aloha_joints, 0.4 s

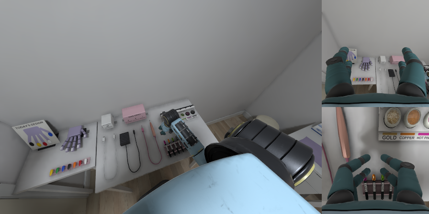R joints -10 6 0 109 3 -89 104, 397 -267 857, 17 -4 -98, -22 -98 0, 21, tips 19 -18 131, 19 19 131, -19 19 131, -19 -20 131. L joints 8 40 40 142 71 -88 104, 436 317 1331, 88 -31 -37, -28 -95 14, 112, tips 19 66 131, 19 -66 131, -19 -66 131, -19 66 131. Torso joints 839. Base. Head -33 50. Camera 117 -41 1535, 54 -35 -76, -54 -84 0
[0.137, 0.706, 0.700, 2.486, 1.247, -1.536, 1.813, 1.00, 0.019, 0.066, 0.131, 0.019, -0.066, 0.131, -0.019, -0.066, 0.131, -0.019, 0.066, 0.131, -0.167, 0.108, 0.000, 1.898, 0.058, -1.556, 1.821, 0.19, 0.019, -0.018, 0.131, 0.019, 0.019, 0.131, -0.019, 0.019, 0.131, -0.019, -0.020, 0.131, 0.839, 0.000, 0.000, 0.000, -0.568, 0.870]

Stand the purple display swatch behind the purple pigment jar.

[0.136, 0.705, 0.695, 2.484, 1.242, -1.532, 1.812, 1.00, 0.019, 0.066, 0.131, 0.019, -0.066, 0.131, -0.019, -0.066, 0.131, -0.019, 0.066, 0.131, -0.575, 0.062, -0.147, 2.205, -0.138, -1.329, 1.940, 0.14, 0.019, -0.017, 0.130, 0.019, 0.017, 0.131, -0.019, 0.017, 0.131, -0.019, -0.017, 0.131, 0.840, 0.000, 0.000, 0.000, -0.568, 0.870]
